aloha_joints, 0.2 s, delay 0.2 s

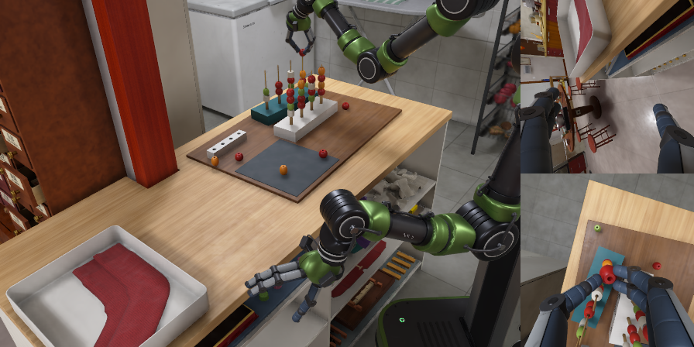R joints 54 40 86 11 -87 145, 460 -753 227, -10 -21 -97, -94 35 2, 14, tips 0 -15 144, 12 16 146, -12 15 146. L joints 15 5 113 0 -104 0, 592 352 103, 78 20 -60, -58 -15 -80, 126, tips 0 75 145, 12 -74 147, -12 -74 147. Torso joints 636. Base. Camera 581 1011 861, 3 -83 -56, -100 0 -6
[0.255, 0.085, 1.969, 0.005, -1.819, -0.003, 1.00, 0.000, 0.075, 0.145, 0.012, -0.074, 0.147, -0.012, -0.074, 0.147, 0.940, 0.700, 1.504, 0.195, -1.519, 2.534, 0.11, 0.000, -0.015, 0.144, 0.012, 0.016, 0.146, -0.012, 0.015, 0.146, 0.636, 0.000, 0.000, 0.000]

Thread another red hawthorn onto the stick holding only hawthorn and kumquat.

[0.255, 0.086, 1.968, 0.004, -1.820, -0.003, 1.00, 0.000, 0.075, 0.145, 0.012, -0.074, 0.147, -0.012, -0.074, 0.147, 0.967, 0.720, 1.470, 0.261, -1.531, 2.553, 0.00, 0.000, -0.009, 0.142, 0.012, 0.010, 0.145, -0.012, 0.010, 0.144, 0.636, 0.000, 0.000, 0.000]
